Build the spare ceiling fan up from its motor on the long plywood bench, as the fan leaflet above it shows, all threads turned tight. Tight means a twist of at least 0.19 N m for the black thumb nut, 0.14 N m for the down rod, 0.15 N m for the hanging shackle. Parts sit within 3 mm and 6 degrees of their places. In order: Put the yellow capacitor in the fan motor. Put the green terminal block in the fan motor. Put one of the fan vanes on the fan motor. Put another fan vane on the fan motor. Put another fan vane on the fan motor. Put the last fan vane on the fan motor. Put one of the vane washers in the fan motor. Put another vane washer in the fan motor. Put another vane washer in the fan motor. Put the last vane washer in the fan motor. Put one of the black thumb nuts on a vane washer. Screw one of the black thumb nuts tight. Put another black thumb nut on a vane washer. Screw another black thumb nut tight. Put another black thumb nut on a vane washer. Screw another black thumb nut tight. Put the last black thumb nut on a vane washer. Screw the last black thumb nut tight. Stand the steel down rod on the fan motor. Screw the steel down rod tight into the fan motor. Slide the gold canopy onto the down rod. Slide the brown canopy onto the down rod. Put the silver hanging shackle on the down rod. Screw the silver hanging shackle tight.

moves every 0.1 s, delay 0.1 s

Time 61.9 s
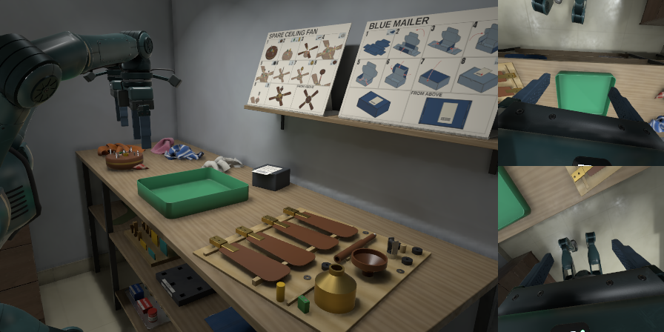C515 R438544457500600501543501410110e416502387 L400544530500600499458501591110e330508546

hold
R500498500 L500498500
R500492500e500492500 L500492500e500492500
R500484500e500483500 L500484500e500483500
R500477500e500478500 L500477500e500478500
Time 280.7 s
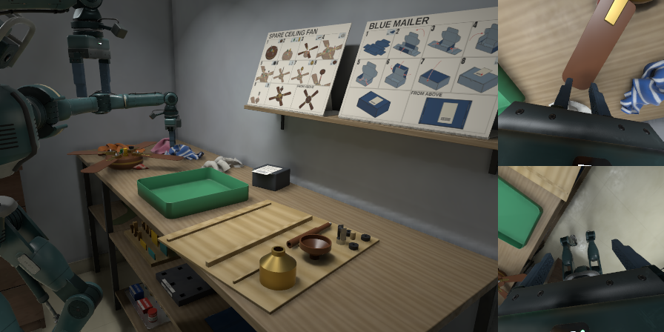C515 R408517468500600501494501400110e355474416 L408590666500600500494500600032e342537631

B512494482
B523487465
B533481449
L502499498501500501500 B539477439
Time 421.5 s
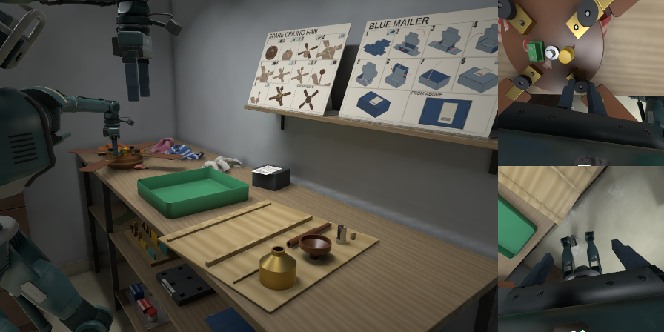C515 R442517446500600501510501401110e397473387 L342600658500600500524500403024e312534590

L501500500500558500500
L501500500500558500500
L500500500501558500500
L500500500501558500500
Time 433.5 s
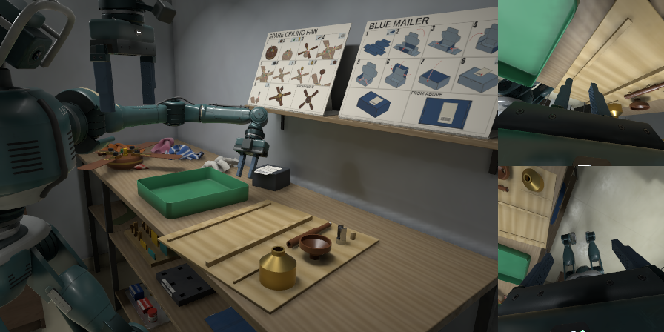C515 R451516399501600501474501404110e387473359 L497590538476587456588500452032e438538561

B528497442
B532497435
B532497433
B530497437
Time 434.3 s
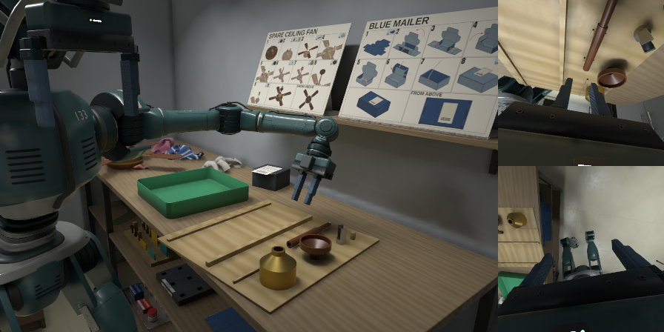C515 R450517363501600501446501416110e378473346 L537591482464587466569500428032e485538524

hold
hold
hold
hold
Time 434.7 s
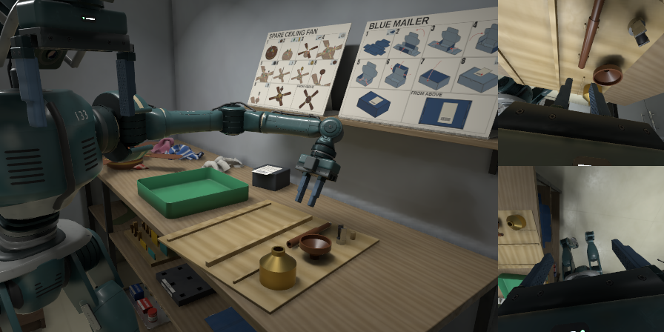C515 R449517362501600501445501417110e377473345 L537591480464587466568500427032e487538523

hold
hold
L500510501500500500503
L500520502
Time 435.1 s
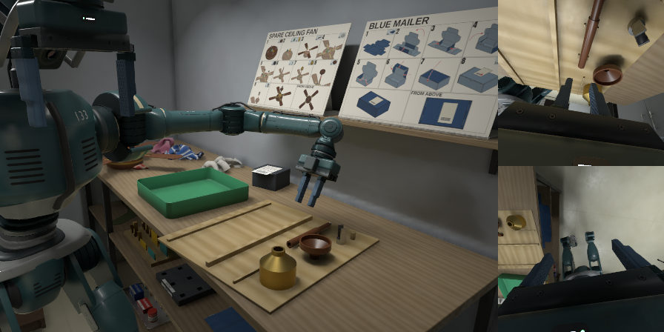C515 R449517362501600501445501417110e377473345 L538591480464587466568500427033e487538523

L501531502
L501536501
L500535501
L500527501500499500500
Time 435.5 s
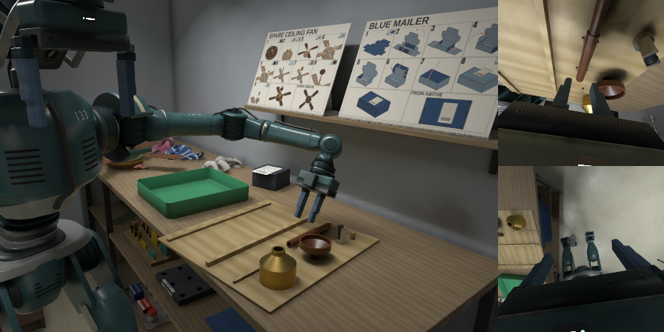C515 R449517362501600501445501417110e377473345 L538604480464587466568500427035e487542521

L500515500
hold
hold
hold
hold
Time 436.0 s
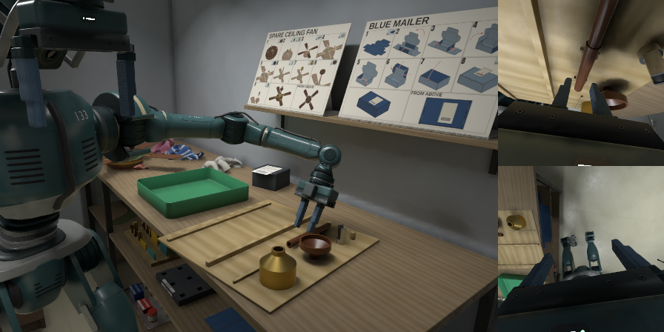C515 R449517362501600501445501417110e377473345 L538610480464587466569500427035e488544520

hold
L500500501
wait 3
L499509499
L498518498
L499519498
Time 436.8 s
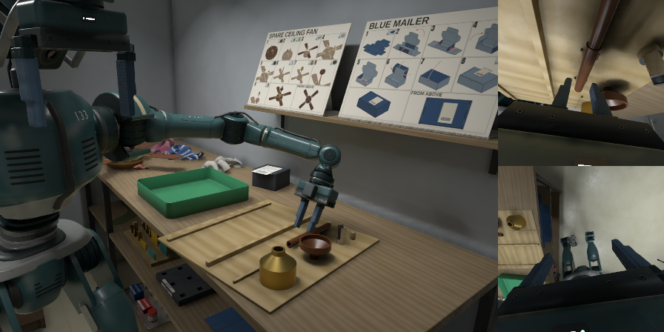C515 R449517362501600501445501417110e377473345 L538611481464587466569500427035e488545520

L500513499
L500507499
hold
hold
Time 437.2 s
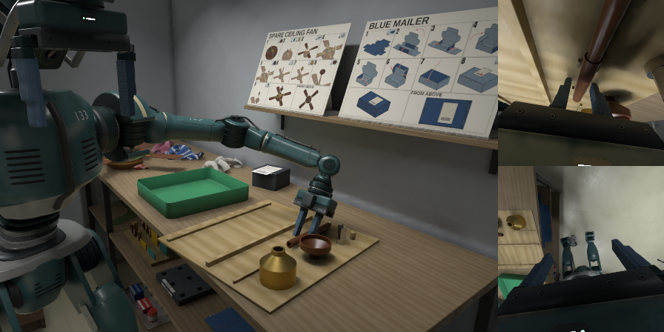C515 R449517362501600501445501417110e377473345 L537617480464587466569500427035e488547519

L500500500500500500465
hold
hold
hold
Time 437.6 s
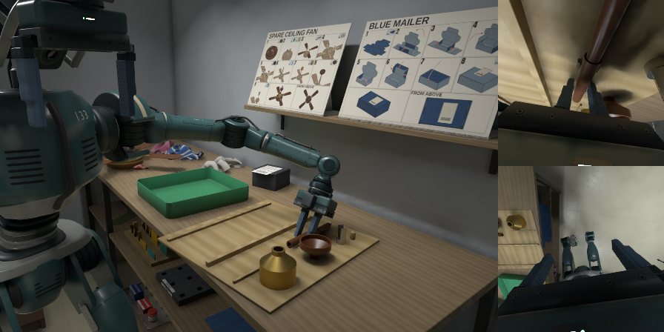C515 R449517362501600501445501417110e377473345 L537617480464587466569500427022e488547519

hold
hold
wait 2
L500483500
L500464500e496484509
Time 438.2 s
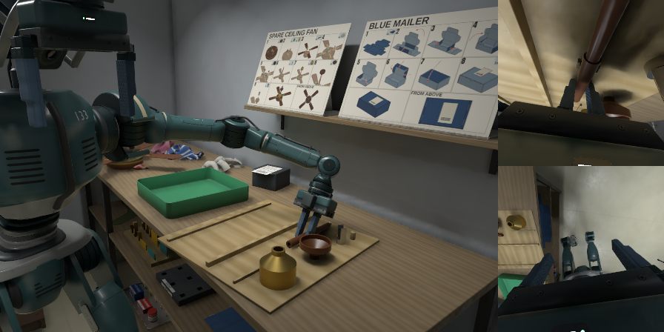C515 R450517362501600501445501417110e377473345 L537615480464587466569500427020e488547519

L500449500e496480510
L499446501e496481509
L500452501
L500463500
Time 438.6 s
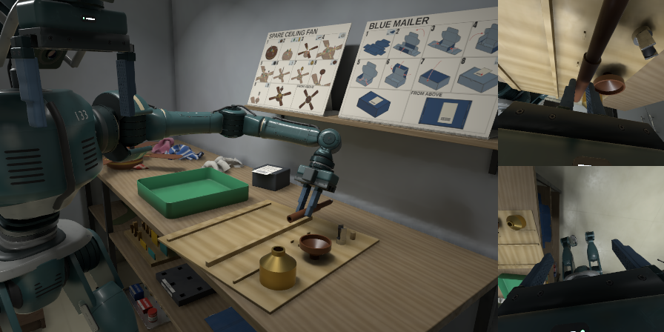C515 R449517362501600501445501417110e377473345 L537596480464587466569500427020e487540523

L500480500
L500493500
hold
hold
hold
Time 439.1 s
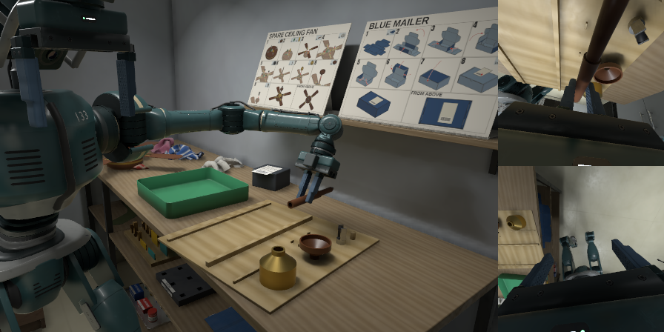C515 R449517362501600501445501417110e377474345 L537589480464587466569500427020e486538523

hold
B498500504
B492502517
B483503534
B475504550
B470505560
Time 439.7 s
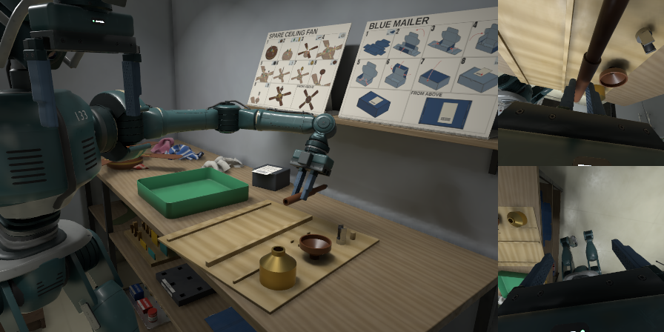C515 R451517370500600501450501413110e381474350 L531589493466587464573500432020e474538537

B467506566
B467505566
B470504561
B475504551
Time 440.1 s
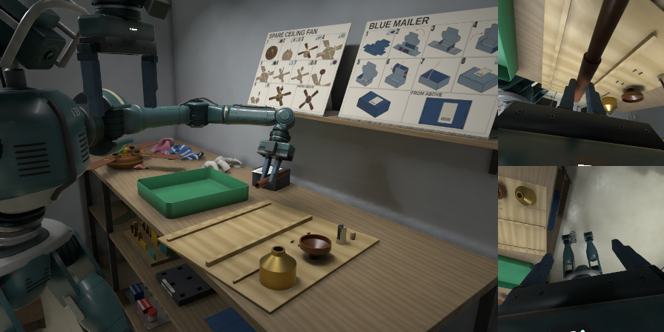C515 R453517395500600501468501405110e388473361 L507589531474587457585500447020e443538562

B483503536
B491502518
B496502510
B493505518
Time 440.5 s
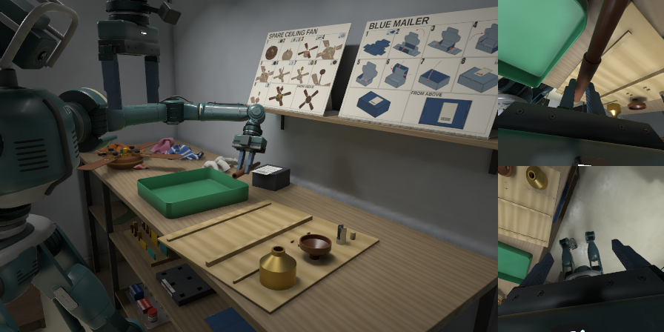C515 R451516406500600501477501403110e390473366 L493589547478587455590500456020e430538570

B485509536
B477512552
B472515563
B471516568
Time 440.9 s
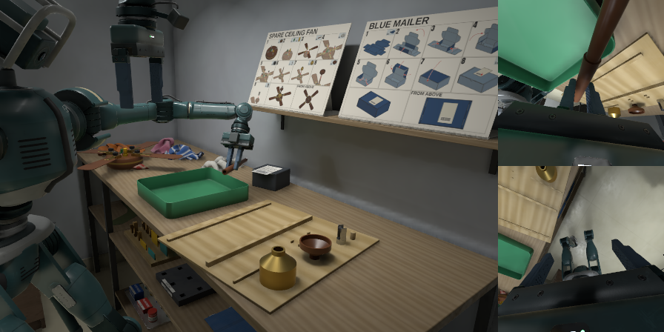C515 R451517422500600501488501401110e395474377 L476589567483587453594500466020e407538585

B471516567
B474514560
B479511549
B486508534
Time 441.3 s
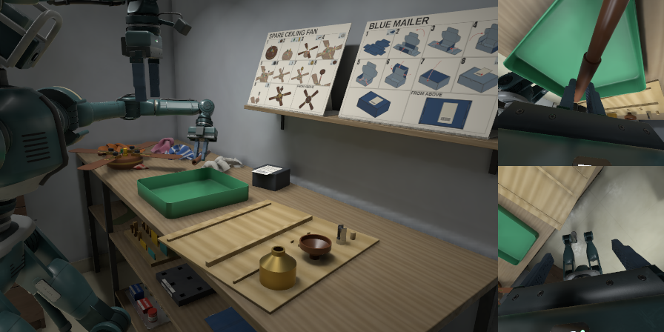C515 R445516449500600501507501400110e398473393 L443589596492587451599500484020e373538600

B493504516
B497503510
B495507520
B489515538
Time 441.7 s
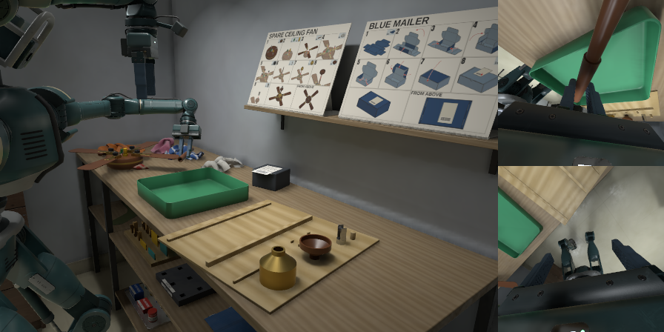C515 R443517456500600501513501401110e400474398 L432589603495587451599500490020e363538603

B483521553
B479524563
B478525568
B479525566
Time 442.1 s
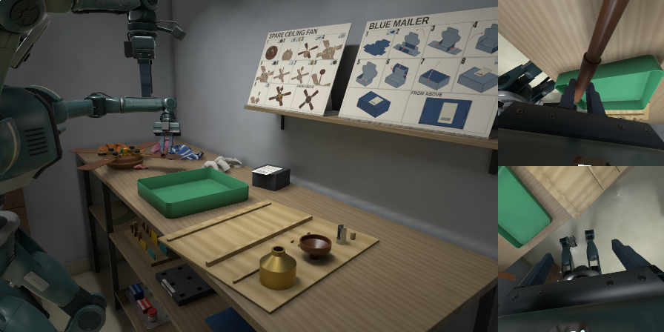C515 R437517477500600501526501403110e402474412 L406589621502587450600500504020e340538612

B481523559
B485518547
B490512532
B496505515
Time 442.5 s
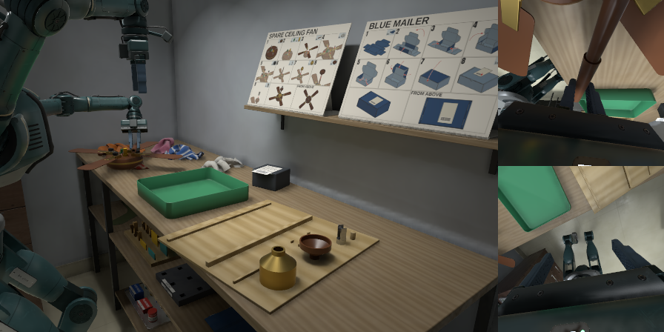C515 R424516503500600500542500409110e401473432 L369589639511587451598500521020e306538618

hold
hold
hold
hold
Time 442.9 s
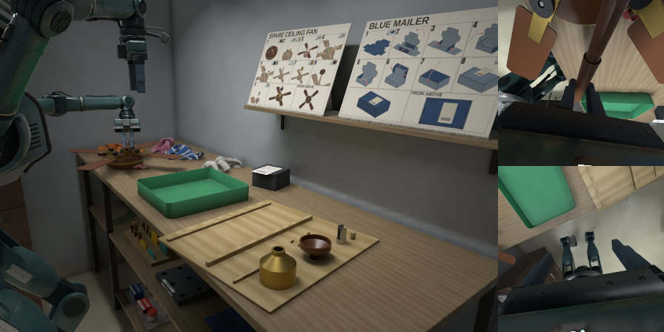C515 R423517506500600501545501410110e401474435 L364589640512587452597500523020e301538618

hold
hold
hold
L492497512514507503500
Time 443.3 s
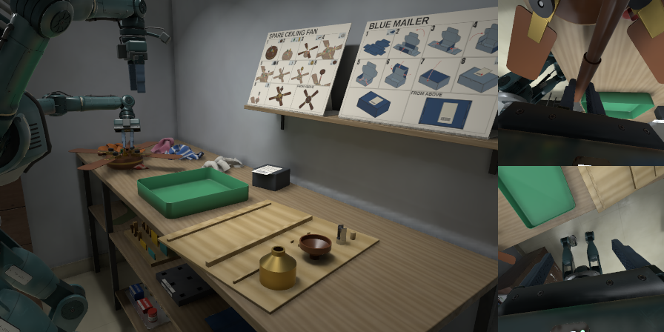C515 R422517506500600501545501411110e401474435 L364589641512587452597500524020e301538618

L484495525530514505500
L480491535542518504500
L478488541548521501500
L479486544550522497500
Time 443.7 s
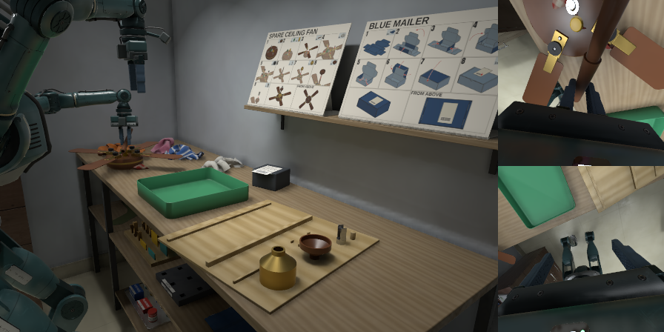C515 R422517506500600501545501411110e401474435 L357587652501600494600499502020e294535617

L481484544551522494500
L483483543550522489500
L485482539548522486500
Re500500500 L487487530539519486500e453506472
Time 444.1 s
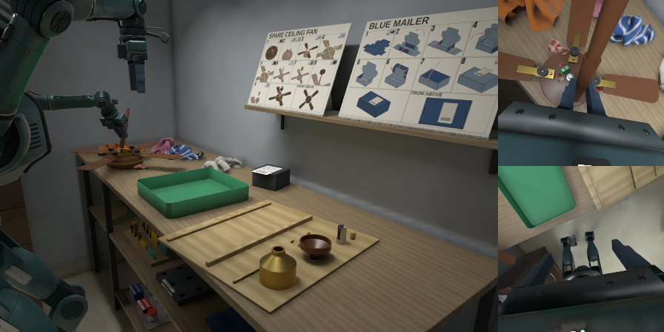C515 R422517506500600501545501411110e401474435 L348579672525572565594499465020e266537607

L491495519527515489500e469506478
L496503510514508493500
L499507503
L500505501
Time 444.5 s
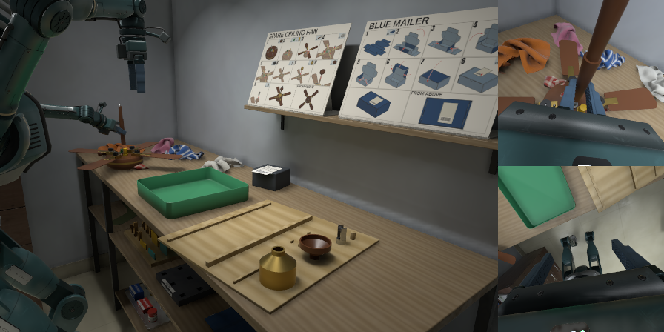C515 R422517506500600501545501411110e401473435 L346579677542550576587500451020e258539602

L499502500500500500500
hold
hold
L500505499500498500500
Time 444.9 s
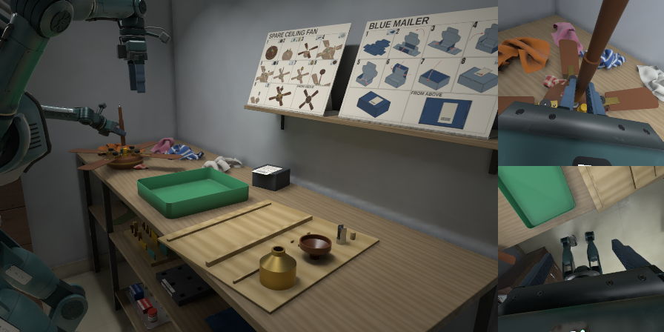C515 R422517506500600501545501411110e401473435 L346580677542550576587500451020e258539602

L499511497501496500500
L500513497
L500512499
L500510500
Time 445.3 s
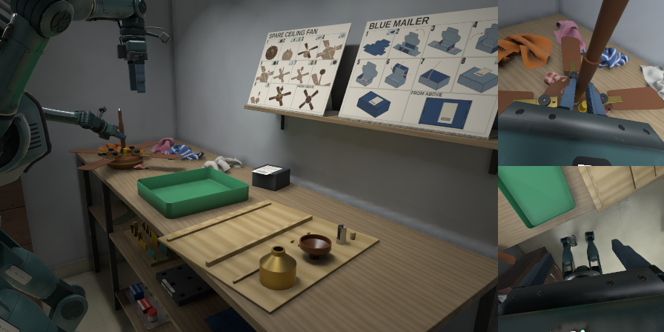C515 R422517506500600501545501411110e401473435 L346585676539550577589500455020e259539603

L500509500
hold
L499502500
hold
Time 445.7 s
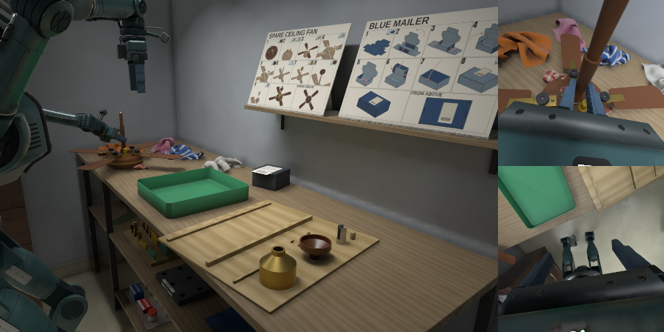C515 R422517506500600501545501411110e401473435 L346587676540549577589501454020e259539603

hold
L498502500499500500520
hold
hold
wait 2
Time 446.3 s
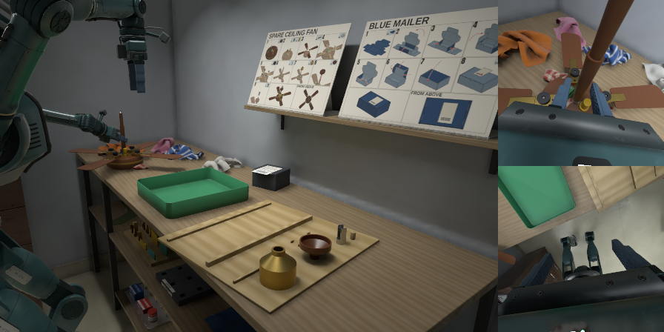C515 R422517506500600501545501411110e401473435 L346587676540550577589500454040e259539603

hold
L500493501498499501500
L500481501493499504500
L500472500487500507500
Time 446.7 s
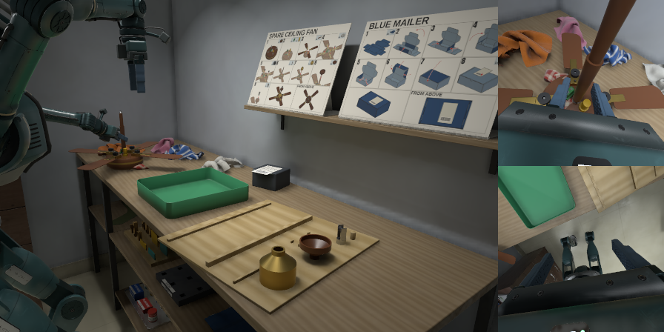C515 R422517506500600501545501411110e401473435 L346584676537554575589500455040e259538603

L499469499482500509500
L500472499479500510500
L501479498477501511500
L501488498474501513500
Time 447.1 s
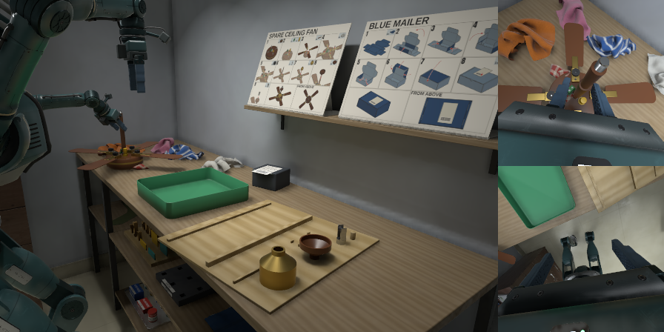C515 R422517506500600501545501411110e401473435 L346572676528578556589500455040e266537608

L500496498469500515500
L500500497467500517500
L500501497470501516500
L500501497474500514500e560487512
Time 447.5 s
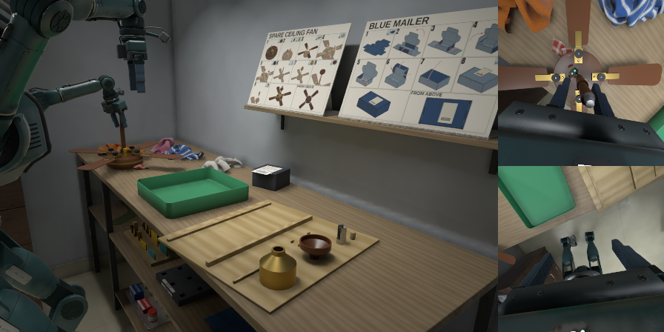C515 R422517506500600501545501411110e401473435 L346571676508598516589500454040e289534616

L499501498481482508500
L499499499492458503500
L498501500499443501500
L499500501500440501500
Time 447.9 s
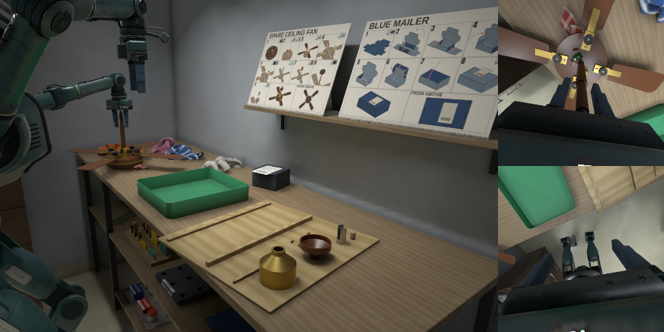C515 R422517506500600501545501411110e401474435 L345571675500600500600500503040e300532618

L500500501500440500500
L500500500500440500500
L499501500500439500500e498498500
L500501500500439500500
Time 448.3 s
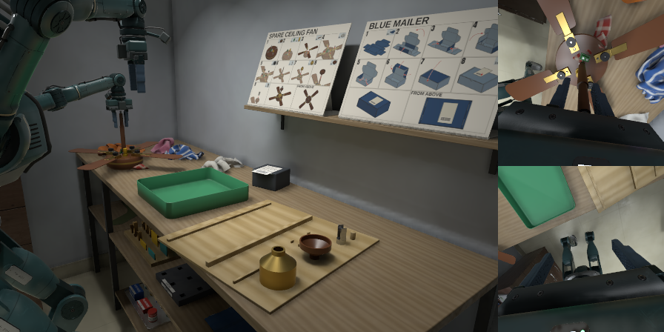C515 R422517506500600501545501411110e401474435 L345571675500600500561500579040e300532618

L500500500500440500500
L500500500499440500500
L499500501499439500500
L500500500499439500500
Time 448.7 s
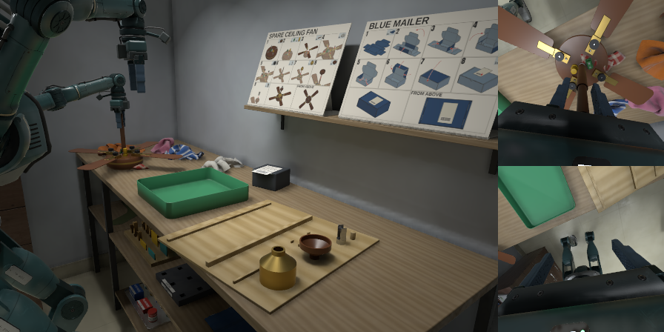C515 R422517506500600501545501411110e401474435 L345571675500600500489500599040e300532618

L500500500500440500500e499498500
L501500500500440500500
L500500500500440500500
L500500500499440500500
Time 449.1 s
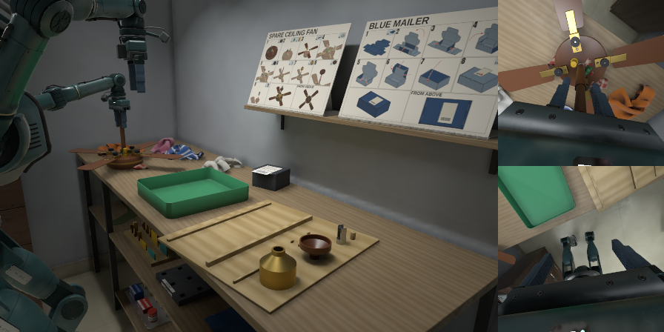C515 R422517506500600501545501411110e401473435 L346571675500600500416500554040e300532618

L500500500499439500500
L500500500500439500500
L500500500500440500500e499497500
L500500500500440500500
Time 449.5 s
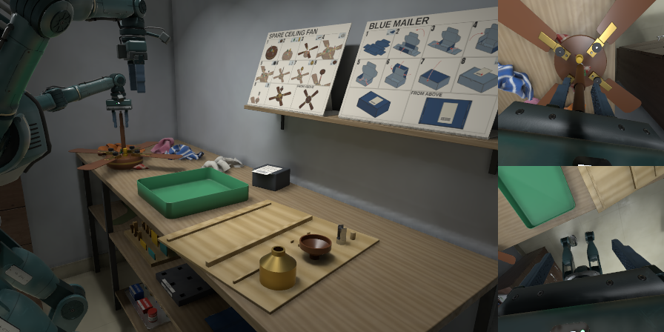C515 R422517506500600501545501411110e401473435 L346571675500600500405500469040e300533618

L500500500499440500500
L499500500499440500500
L500500500500440500500
L500500500500440500500
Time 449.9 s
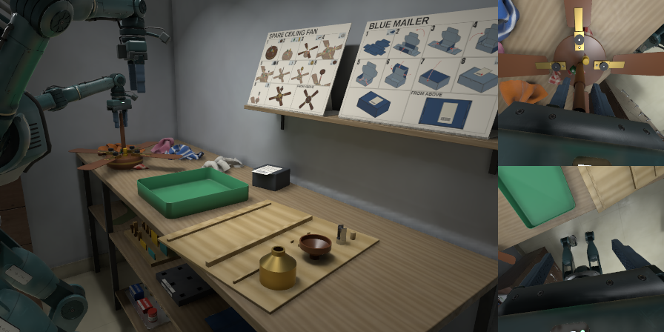C515 R422517506500600501545501411110e401473435 L345571675500600500463500407040e301532618

L500500500500457500500
L500500500500481500500
hold
hold
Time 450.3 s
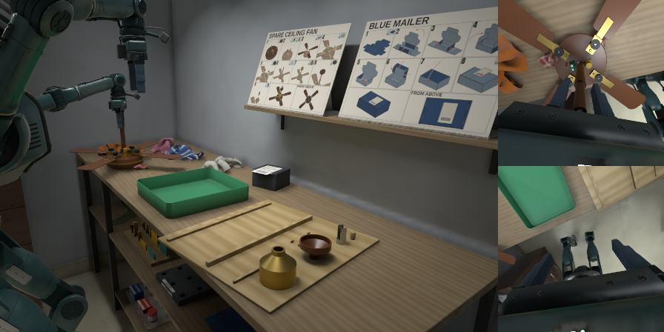C515 R422517506500600501545501411110e401473435 L345571675500600500513500401040e300533618

L500500500500500500500
hold
L501500500500500500490
L501500501
L502500502
L501500502
L501500501500500500470
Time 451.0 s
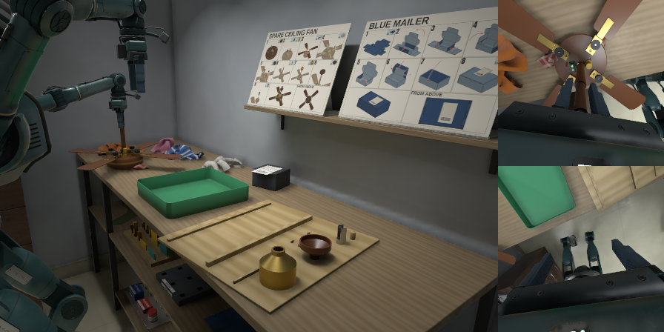C515 R422517506500600501545501411110e401473435 L346571676500600500512500401030e302533618

hold
hold
hold
L500500500500507500500
